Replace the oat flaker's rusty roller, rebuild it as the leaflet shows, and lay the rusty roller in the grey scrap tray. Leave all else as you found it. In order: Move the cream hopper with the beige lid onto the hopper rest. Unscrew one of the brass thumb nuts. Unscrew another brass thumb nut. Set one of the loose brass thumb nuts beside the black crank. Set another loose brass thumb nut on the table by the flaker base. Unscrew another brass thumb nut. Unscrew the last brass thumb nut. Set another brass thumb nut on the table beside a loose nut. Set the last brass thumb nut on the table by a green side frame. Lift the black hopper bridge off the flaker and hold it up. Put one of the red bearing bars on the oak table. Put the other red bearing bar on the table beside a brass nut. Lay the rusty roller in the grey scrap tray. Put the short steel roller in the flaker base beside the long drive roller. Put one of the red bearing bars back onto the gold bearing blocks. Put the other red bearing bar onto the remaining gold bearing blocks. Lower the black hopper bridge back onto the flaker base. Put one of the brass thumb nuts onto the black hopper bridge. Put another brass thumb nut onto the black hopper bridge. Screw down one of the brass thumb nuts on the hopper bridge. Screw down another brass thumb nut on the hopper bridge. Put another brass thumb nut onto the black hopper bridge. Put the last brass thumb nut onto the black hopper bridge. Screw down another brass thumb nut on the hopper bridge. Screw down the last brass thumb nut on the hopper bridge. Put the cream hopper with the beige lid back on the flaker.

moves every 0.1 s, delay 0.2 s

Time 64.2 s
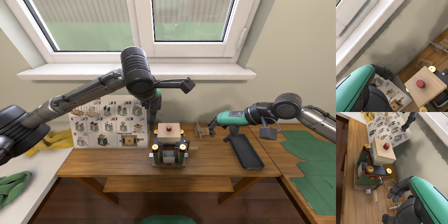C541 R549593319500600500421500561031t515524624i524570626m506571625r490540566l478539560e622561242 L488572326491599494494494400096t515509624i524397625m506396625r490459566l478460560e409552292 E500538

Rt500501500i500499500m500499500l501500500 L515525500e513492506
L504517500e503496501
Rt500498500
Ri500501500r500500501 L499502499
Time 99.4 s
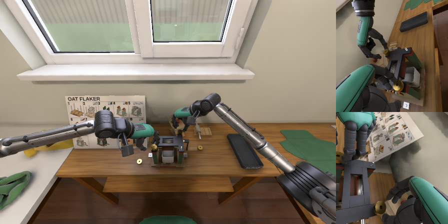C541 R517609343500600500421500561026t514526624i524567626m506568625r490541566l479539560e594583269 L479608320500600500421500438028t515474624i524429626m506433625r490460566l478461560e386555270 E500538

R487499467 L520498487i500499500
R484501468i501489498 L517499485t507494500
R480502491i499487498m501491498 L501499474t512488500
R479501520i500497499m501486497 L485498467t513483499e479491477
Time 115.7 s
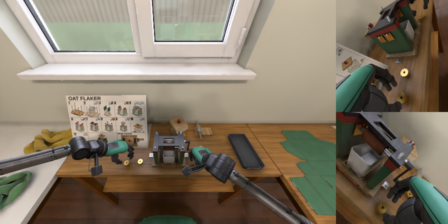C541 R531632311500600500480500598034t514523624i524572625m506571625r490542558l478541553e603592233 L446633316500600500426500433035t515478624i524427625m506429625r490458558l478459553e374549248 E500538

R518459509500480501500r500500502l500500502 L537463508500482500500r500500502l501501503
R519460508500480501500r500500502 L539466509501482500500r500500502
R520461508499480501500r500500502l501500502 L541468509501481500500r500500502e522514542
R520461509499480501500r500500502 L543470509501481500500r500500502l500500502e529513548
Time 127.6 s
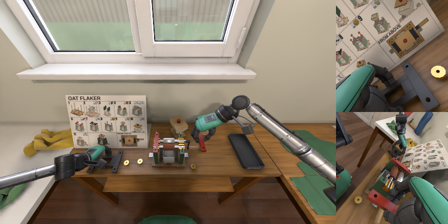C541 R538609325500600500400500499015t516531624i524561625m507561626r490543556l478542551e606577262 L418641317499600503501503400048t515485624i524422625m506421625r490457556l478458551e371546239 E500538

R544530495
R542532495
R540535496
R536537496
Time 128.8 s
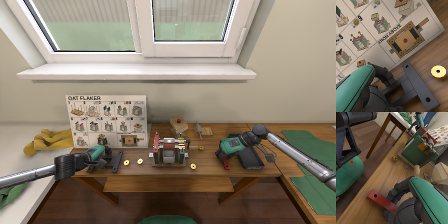C541 R571644322500600500400500499015t516531624i524561625m507561625r490543556l478542550e613577247 L418641317499600503501503400048t515485624i524422625m506421625r490457556l478458551e372546239 E500538

R501500500t500501500i500499500m500499500
Rt500499500i500501500m500501500
R500498500t500499500i500502500m500502500e503495500
R500488500t500499500i500503500m500503500
R499476500t500498500i500503500m500503500
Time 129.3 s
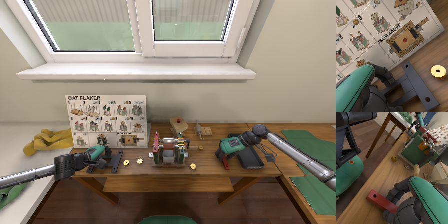C541 R571644322500600500400500499017t516529624i524562625m507561626r490543556l478542550e613577247 L418641317499600503501503400048t515485624i524422625m506421625r490457556l478458551e372546239 E500538

R492467500t500492500i500508500m500509500r500498502l500499501
R485462501i500508500m500509500r500498506l501498505
R474461502r500500505l500498504
R464463502t499498500r500499503l501499506
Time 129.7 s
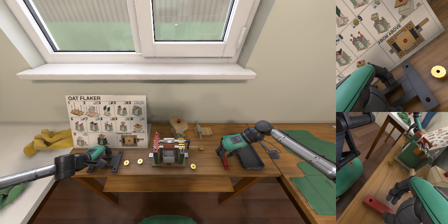C541 R570635322500600500400500499025t516526624i524566625m507566626r490542556l478542551e615573247 L418641317499600503501503400048t515485624i524422625m506421625r490457556l478458551e371546239 E500538

R456467503r500500502
R453471503l501499504
R452474503r500500502l500500502
R451476503r500500502
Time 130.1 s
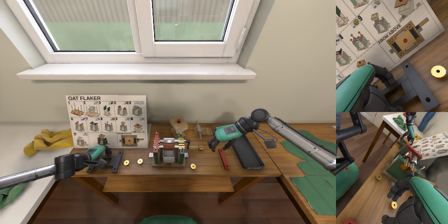C541 R556620323500600500400500499037t515521624i524572625m507573626r490541562l479540557e614573251 L418641317499600503501503400048t515485624i524422625m506421625r490457556l478458551e371546239 E500538

R450478504r500500502l500500501
R449480504r500500502
R448482504
R447483503
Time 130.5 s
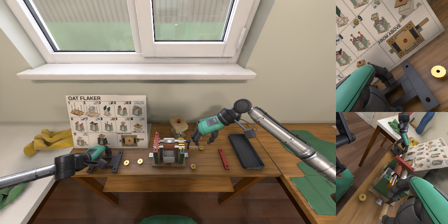C541 R532608324501600500400501499037t515521624i524572625m507573626r490541564l479539559e604578264 L418641317499600503501503400048t515485624i524422625m506421625r490457556l478458551e372546239 E500538

R447485503r500500501
R447487504
R447489504
R447493504
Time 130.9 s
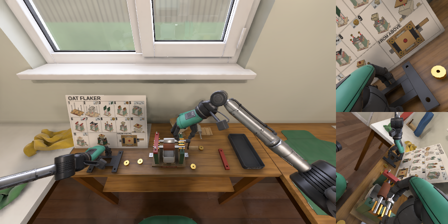C541 R513602325501600500400501499037t515521624i524572625m507573626r490541566l479539560e593580274 L418641317499600503501503400048t515485624i524422625m506421625r490457556l478458551e372546239 E500538

R451501503
R459509503
R476513502
R492513500
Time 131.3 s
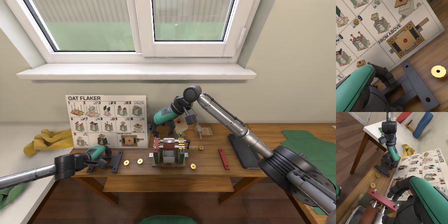C541 R491599327501600500400501499037t515521624i524572625m507573626r490541566l479539560e577580284 L418641317499600503501503400048t515485624i524422625m506421625r490457556l478458551e372546239 E500538

R500509499500500501500
R502504500
hold
hold
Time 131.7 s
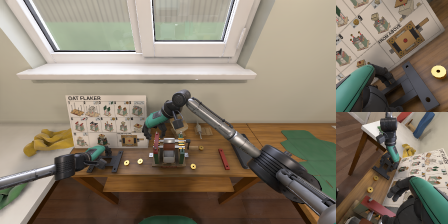C541 R484604327500600500400500499037t515521624i524572625m507573626r490541566l479539560e573582284 L418641317499600503501503400048t515485624i524422625m506421625r490457556l478458551e372546239 E500538

R500505500
R500512500
R501518500
R501520500
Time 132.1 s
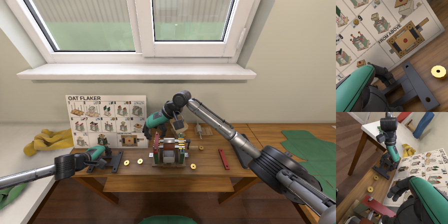C541 R484605327500600500400500499037t515521624i524572625m507573626r490541566l479539560e573582284 L418641317499600503501503400048t515485624i524422625m506421625r490457556l478458551e372546239 E500538

R501517500
R500513500
R500508500
hold
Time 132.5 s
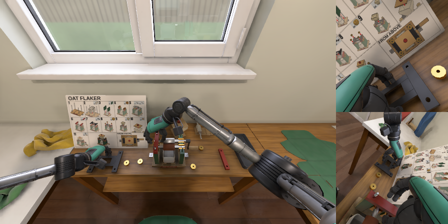C541 R484613327500600500400500499037t515521624i524572625m507573626r490541566l479539560e573585282 L418641317499600503501503400048t515485624i524422625m506421625r490457556l478458551e372546239 E500538

hold
hold
hold
hold
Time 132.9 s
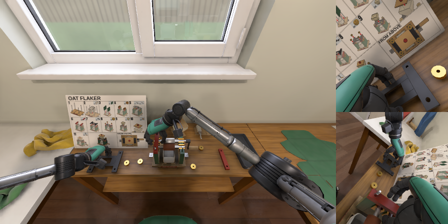C541 R484615328500600500400500499036t515521624i524572625m507573626r490541566l479539560e573585281 L418641317499600503501503400048t515485624i524422625m506421625r490457556l478458551e372546239 E500538

hold
hold
hold
hold
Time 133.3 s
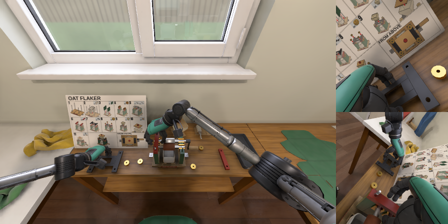C541 R484615328500600500400500499036t515521624i524572625m507573626r490541566l479539560e573585281 L418641317499600503501503400048t515485624i524422625m506421625r490457556l478458551e372546239 E500538

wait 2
Rt500503500i500497500m500497500
Rt500505500i500495500m500494500
Ri500495500
Rt500504500i500495500m500494500
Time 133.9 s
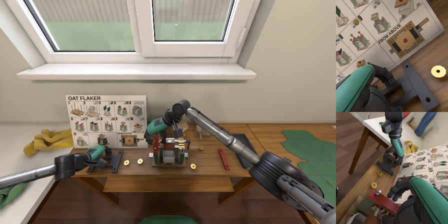C541 R484615328500600500400500499036t515522624i524572625m507572626r490541566l479539560e573585281 L418641317499600503501503400048t515485624i524422625m506421625r490457556l478458551e372546239 E500538

Rt500504500i500495500m500494500
Rt500504500i500495500m500494500
Rt500504500i500494500m500499500
Rt500504500i500499500
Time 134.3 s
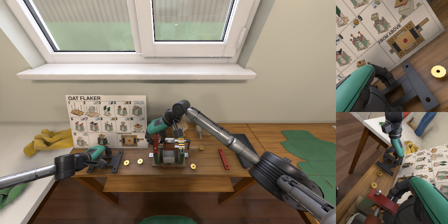C541 R484615328500600500400500499023t515527624i524565626m507565626r490541566l479539560e573585281 L418641317499600503501503400048t515485624i524422625m506421625r490457556l478458551e372546239 E500538

Rt500504500
Rt500501500i499497499m499498499
Rt500506498i499492498m499494498r500500499l500500499
Rt501513496i498488497m499490497r500500497l501500497
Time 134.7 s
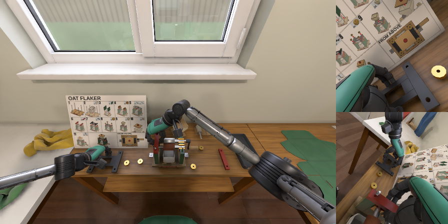C541 R484615328500600500400500499018t515531625i524564626m507564626r490541566l479539560e573585281 L418641317499600503501503400048t515485624i524422625m506421625r490457556l478458551e372546239 E500538

Rt502517494i498487496m500489496
R501498499r500500497
R501496499r500500497l501500497
R501493500
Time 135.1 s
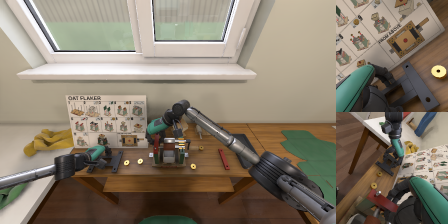C541 R484615327500600500400500499015t515532624i524562626m506562626r490541564l479539557e574585281 L418642317499600503501503400048t515485624i524422625m506421625r490457556l478458551e372546239 E500538

R501490500m499491496r499500497
R501487500r499500497l500500498
R501484500
R501477500r500501497l500501498
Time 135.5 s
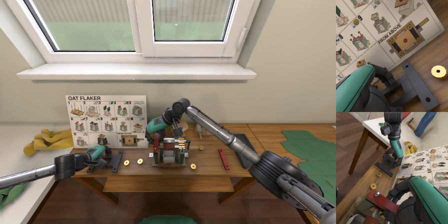C541 R484612327500600500400500499015t515532624i524562626m507562626r490540561l480539555e573585282 L418641317499600503501503400048t515485624i524422625m506421625r490457556l478458551e372546239 E500538

R503470499500501500500
R514472497500507500500
R526479494500513500500t501517494r500501499l500501499
R537487493500517500500
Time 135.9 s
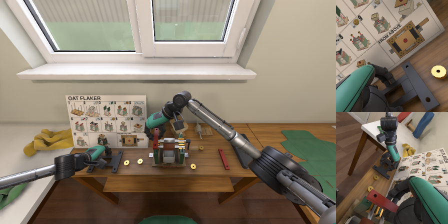C541 R485603327500600500400500500015t515532624i524561626m506562625r490541557l479540552e574582284 L418641317499600503501503400048t515485624i524422625m506421625r490457556l478458551e372546239 E500538

R542494492500518500500
R544500491500518499500i498490497m500492497r500501499l500501499
R543503491499518499500
R543507491499518499500
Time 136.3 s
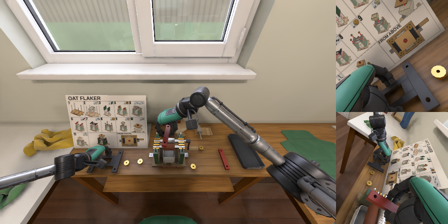C541 R499597325499600501403499522015t514532624i524561626m506562625r490542557l478541551e586582278 L418641317499600503501503400048t515485624i524422625m506421625r490457556l478458551e372546239 E500538

R543510491500518500500
R542513491500518500500
R541515491500518499500
R540519492499518499500
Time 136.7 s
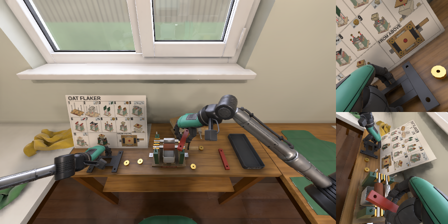C541 R517600321499600500412499548015t514532624i524561626m507562625r490542556l478542551e603580263 L418641317499600503501503400048t515485624i524422625m506421625r490457556l478458551e372546239 E500538

R538523493499518499500
R535527493500518499500
R532530493500519499500
R528533494500519500500
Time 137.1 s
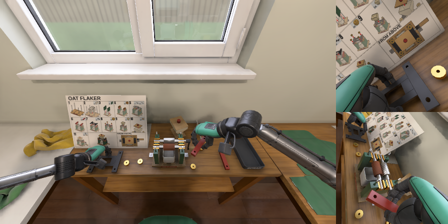C541 R534608318500600500428500569015t514532624i524561626m507562625r490542556l478542551e615574247 L418641317499600503501503400048t515485624i524422625m506421625r490457556l478458551e371546239 E500538

R524537495500518500500
R519540496500518499500
R514541497500518499500
R508538498501516499500t503517494r499501500
